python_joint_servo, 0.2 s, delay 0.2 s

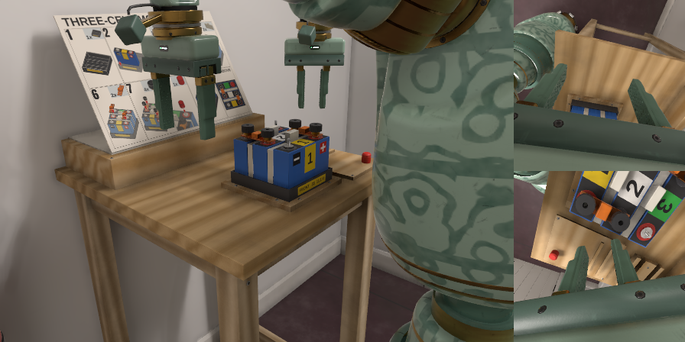R joints 111 27 -103 121 -111 93 116, 368 -73 159, 1 0 -100, 78 63 1, 31. L joints 130 61 -120 133 130 -95 5, 355 255 183, -1 0 -100, 100 0 -1, 80. Torso joints 337. Base. Camera -107 615 336, 63 -69 -36, -74 -67 -2
right.servo_j([1.943, 0.469, -1.797, 2.119, -1.931, 1.622, 2.019])
right.gripper.move(0.031)
left.servo_j([2.276, 1.069, -2.103, 2.315, 2.277, -1.663, 0.079])
left.gripper.move(0.080)
torso.move(0.337)
base.move(0.000, 0.000, 0.000)

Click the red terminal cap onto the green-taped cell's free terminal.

right.servo_j([1.983, 0.774, -1.855, 2.405, -1.983, 1.635, 1.994])
left.servo_j([2.276, 1.068, -2.103, 2.315, 2.277, -1.664, 0.081])
